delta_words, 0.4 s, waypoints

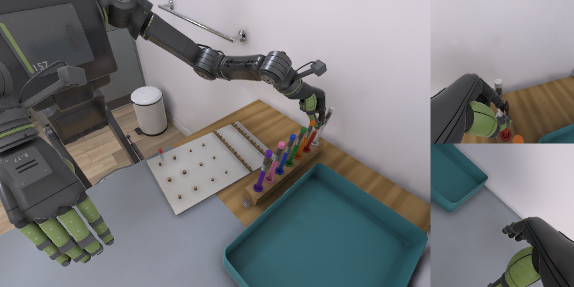R -196 325 152, 0 100 0, 70 0 -71, 96, tips 15 -12 123, 21 106 124, 4 106 125, -13 107 122, -28 104 102. L 313 410 481, 36 82 -43, -76 0 -64, 0, tips 15 -38 125, 16 -57 126, 7 -45 64, -10 -43 57, -22 -42 51. Base. Camera 570, 2 73 69, 100 -2 0

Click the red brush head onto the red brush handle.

R down 1 near 1 tipaway 0 L left 2 down 4 near 1 tipaway 0t501493498i501507498m500500502r500501502l501501502 B500500500
